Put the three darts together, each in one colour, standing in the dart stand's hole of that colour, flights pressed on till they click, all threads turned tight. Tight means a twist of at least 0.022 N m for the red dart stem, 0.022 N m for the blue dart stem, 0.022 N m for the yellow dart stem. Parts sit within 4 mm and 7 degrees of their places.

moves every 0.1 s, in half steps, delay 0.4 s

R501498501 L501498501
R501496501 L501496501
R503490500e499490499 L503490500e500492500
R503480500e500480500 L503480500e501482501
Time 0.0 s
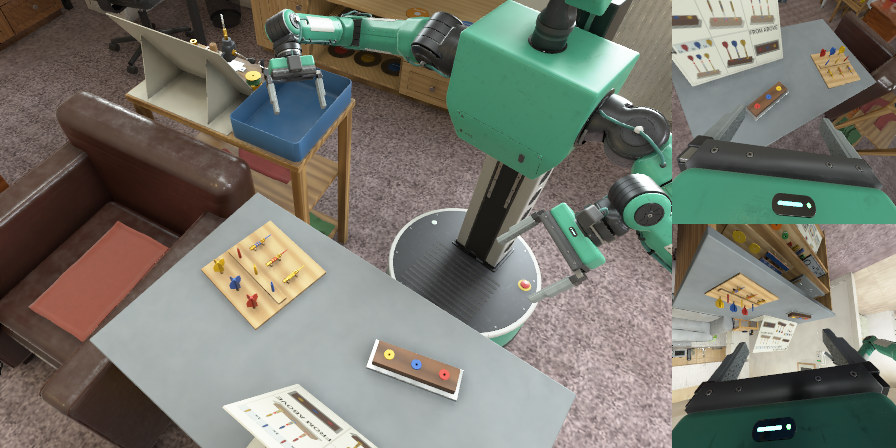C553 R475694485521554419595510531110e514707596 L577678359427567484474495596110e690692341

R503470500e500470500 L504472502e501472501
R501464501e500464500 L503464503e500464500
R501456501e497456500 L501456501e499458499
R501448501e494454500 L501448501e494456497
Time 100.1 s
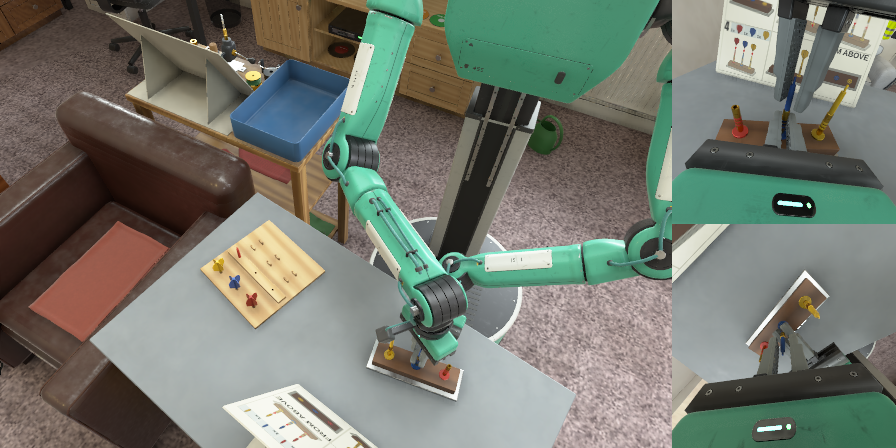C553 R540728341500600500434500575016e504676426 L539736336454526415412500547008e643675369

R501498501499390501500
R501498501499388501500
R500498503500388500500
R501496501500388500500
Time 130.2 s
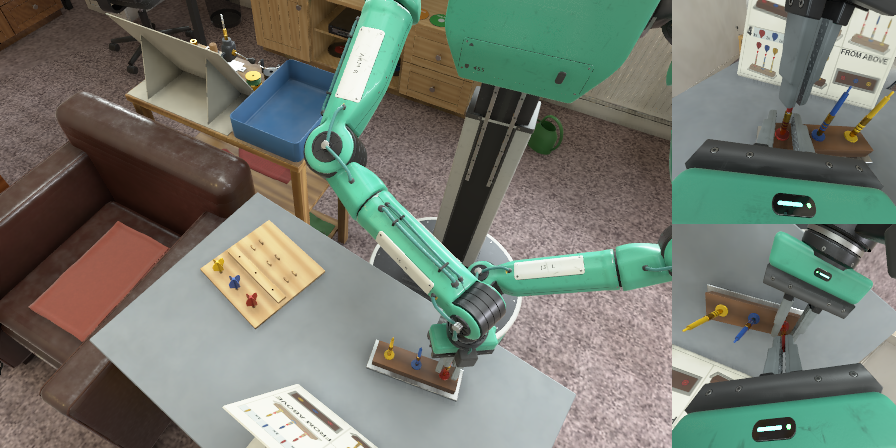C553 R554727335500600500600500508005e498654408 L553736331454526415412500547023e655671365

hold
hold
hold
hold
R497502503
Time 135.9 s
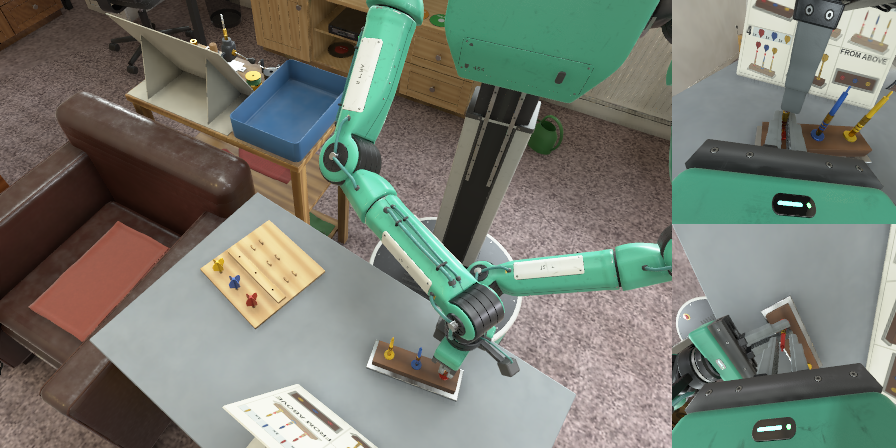C553 R553728335500600500457500410016e503664413 L553736331454526415412500548008e655671365

R499498501499390501500
R501496501499390501500
R501498501500388500500
R501498501500388500500
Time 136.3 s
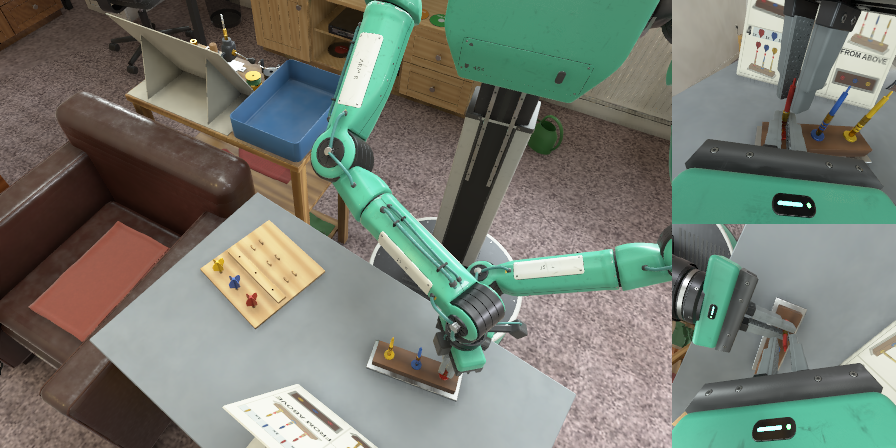C553 R553728336500600500547500412016e500658410 L553736331454526415412500548008e655671365

R500498503499388501500e492472482
R500496503499398501484
R500496503500436500500
hold
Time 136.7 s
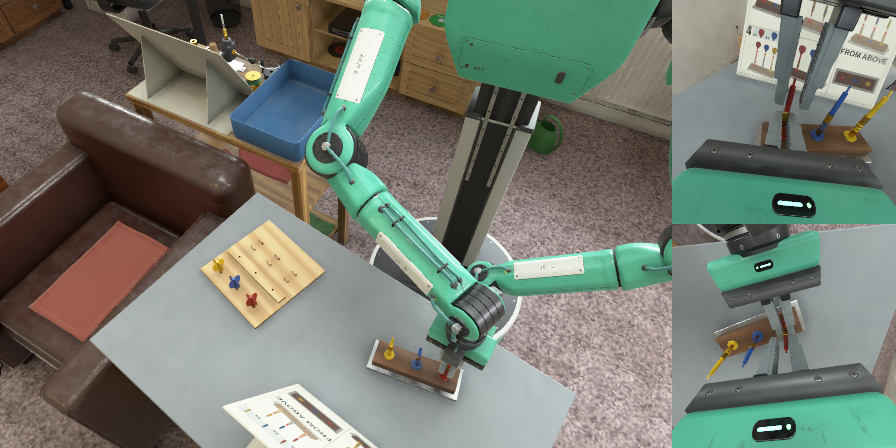C553 R553728335500600500597500476016e498653407 L553736331454526415412500548008e655671365

R497498503500496500500
hold
hold
R499498501500548500500
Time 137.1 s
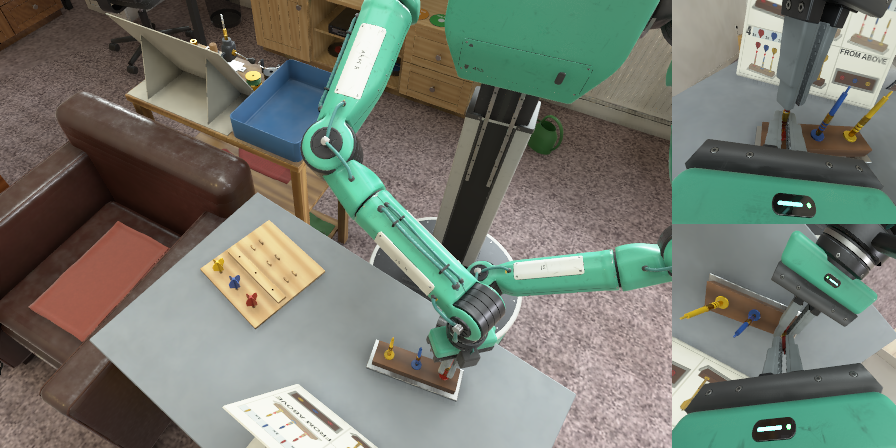C553 R554728335500600500597500525005e496650405 L552736331454526415412500548008e655672365

R499498501500594500500
R497498503500612500500
R496498502500612500500
R496500502501612499500
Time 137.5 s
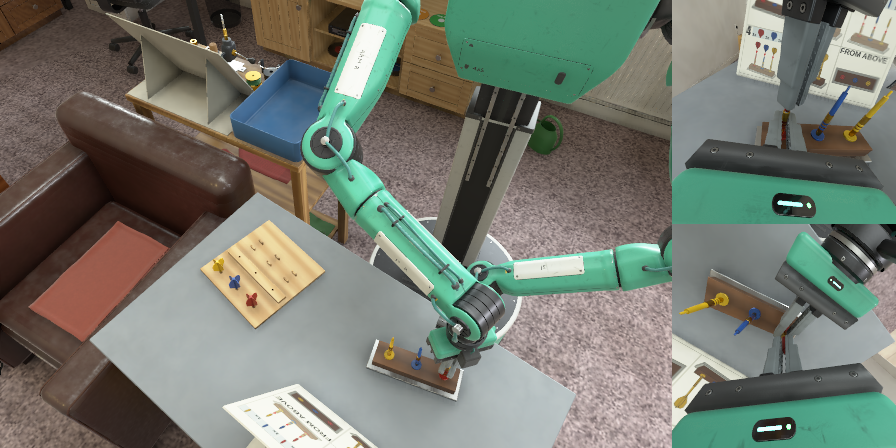C553 R554728336500600500598500522005e497650406 L552736331454526415412500548008e655672365

R496500502503612500500e515520510
R495500503501612501500
R495500503501612501500
R495500503501614501500
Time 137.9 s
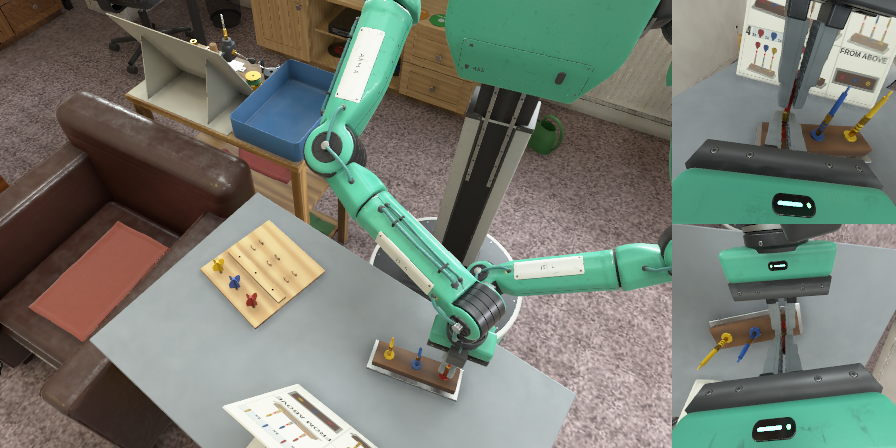C553 R554728335500600500583499444005e499656409 L552736331454526415412500548008e655672365

R493500505501614501500
R493500505501612501500
R493500505503612500500e520522510
R493500505503612500500
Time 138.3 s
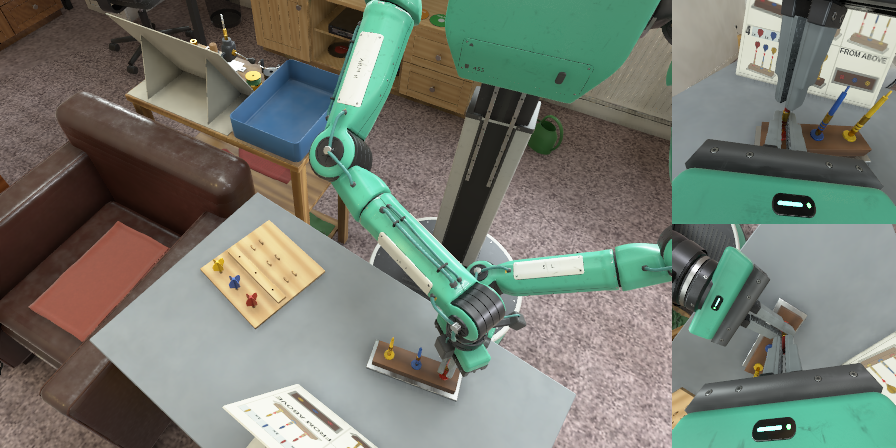C553 R554728335501600499514499401005e502662412 L552736331454526415412500548008e655671365

R495500506503612500500
R495500506503612500500
R495500506503612500500
R496500507503614500500
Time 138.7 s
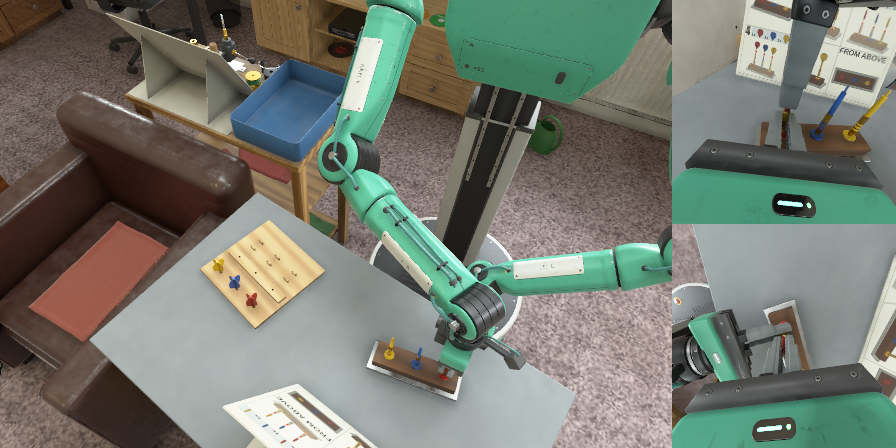C553 R554728335501600499436500423005e506667415 L552736331454526415412500548008e655672365

R496500507503612500500
R496500507503612500500e535518509
R496500507504612498500e535516509
R498500506504612498500e542516510
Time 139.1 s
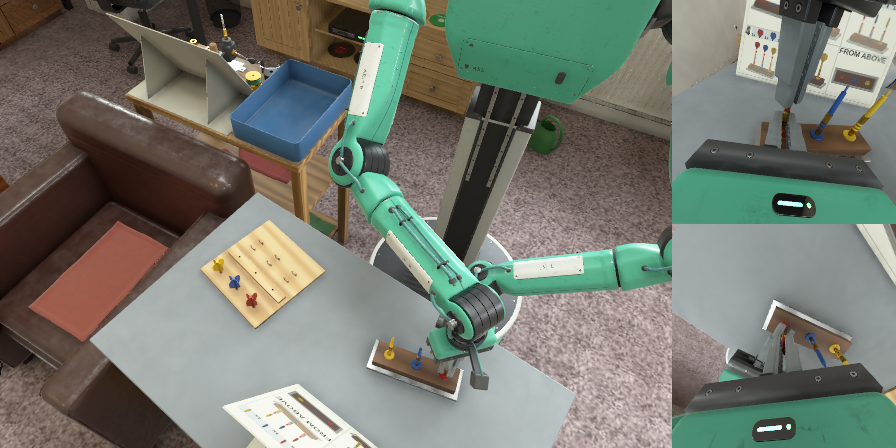C553 R554728335500600499400500496005e512673419 L552736331454526415412500548008e655672365

R498500506503612500500
R498500506501612501500
R498500506500614500500
R498502506501614499500e546510509
